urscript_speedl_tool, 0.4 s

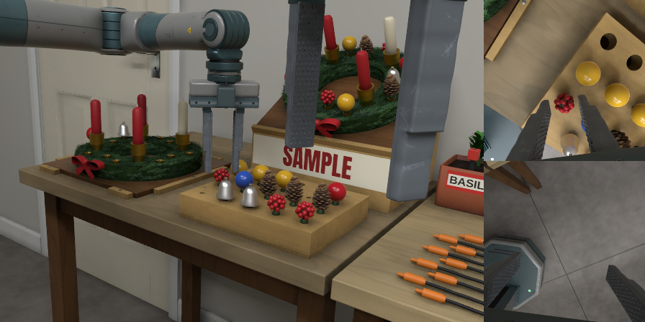R 80 90 361, 0 100 0, 38 0 -92, 128. L -29 271 946, 0 100 0, 99 0 15, 42. Base. Camera 358, 1 26 96, 100 -4 0

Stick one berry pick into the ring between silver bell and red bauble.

speedl(in_tool([0.000, 0.000, 0.000, 0.00, 0.00, 0.00]), a=5) # right
rq_move(0) # right
speedl(in_tool([0.001, -0.001, 0.036, 0.00, 0.00, 0.00]), a=5) # left
rq_move(171) # left
set_base([0.000, 0.000, 0.000])
